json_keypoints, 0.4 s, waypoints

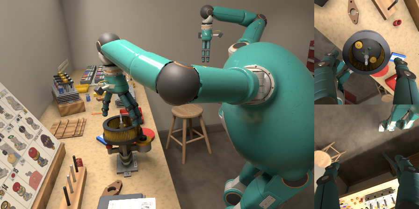R 248 -401 1081, 0 0 -100, 0 100 0, 126, tips 0 -75 146, 12 74 147, -12 74 147. L 463 326 1036, -1 -2 -100, 93 -36 0, 126, tips 0 75 146, 12 -73 147, -12 -73 147. Base. Camera 125 1020 1374, 27 -89 -37, -96 -26 -6
{"right": {"points": [247.7, -400.7, 1201.4, 247.6, -474.1, 1081.6, 247.7, -328.0, 1081.1], "thumb": [0.0, -74.9, 145.6], "index": [11.5, 73.6, 146.7], "middle": [-11.5, 73.6, 146.7]}, "left": {"points": [464.2, 328.4, 1155.6, 530.9, 299.5, 1035.4, 394.7, 352.5, 1036.0], "thumb": [0.0, 75.1, 145.8], "index": [11.5, -72.9, 147.0], "middle": [-11.5, -73.2, 146.6]}, "base": [0.0, 0.0, 0.000]}

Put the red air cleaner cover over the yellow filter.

{"right": {"points": [247.5, -400.7, 1201.6, 247.4, -474.1, 1081.8, 247.6, -328.0, 1081.4]}, "left": {"points": [464.3, 328.2, 1166.6, 530.8, 299.5, 1046.3, 394.7, 352.5, 1047.0], "thumb": [0.0, 75.7, 145.4], "index": [11.5, -73.5, 146.4], "middle": [-11.5, -74.2, 146.6]}, "base": [0.2, 0.0, 0.000]}
